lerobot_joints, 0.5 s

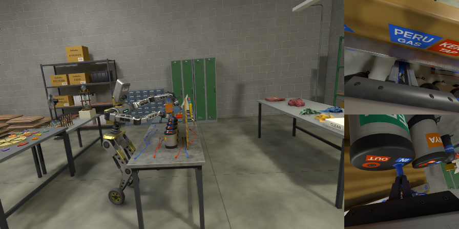R joints 74 -12 -74 55 -123 37 10, 574 255 949, 47 73 -50, -84 55 0, 5. L joints 109 47 -102 57 -93 70 -154, 645 426 1036, 50 13 -86, 26 -97 1, 15. Torso joints 348. Base. Camera 1360 -1930 1500, -33 92 -21, 94 32 -7
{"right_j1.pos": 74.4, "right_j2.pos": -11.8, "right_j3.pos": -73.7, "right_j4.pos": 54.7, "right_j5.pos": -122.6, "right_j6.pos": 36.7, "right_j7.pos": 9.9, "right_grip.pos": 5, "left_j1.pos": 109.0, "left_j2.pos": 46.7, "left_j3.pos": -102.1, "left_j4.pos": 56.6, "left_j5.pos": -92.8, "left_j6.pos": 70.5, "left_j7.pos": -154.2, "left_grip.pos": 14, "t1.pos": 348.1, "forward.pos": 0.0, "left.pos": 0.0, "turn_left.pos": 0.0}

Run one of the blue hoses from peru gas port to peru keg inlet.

{"right_j1.pos": 74.3, "right_j2.pos": -11.7, "right_j3.pos": -73.8, "right_j4.pos": 54.8, "right_j5.pos": -122.4, "right_j6.pos": 36.7, "right_j7.pos": 9.7, "right_grip.pos": 6, "left_j1.pos": 108.9, "left_j2.pos": 46.6, "left_j3.pos": -102.1, "left_j4.pos": 56.4, "left_j5.pos": -92.8, "left_j6.pos": 70.4, "left_j7.pos": -154.3, "left_grip.pos": 27, "t1.pos": 348.0, "forward.pos": -0.1, "left.pos": 0.0, "turn_left.pos": 0.0}
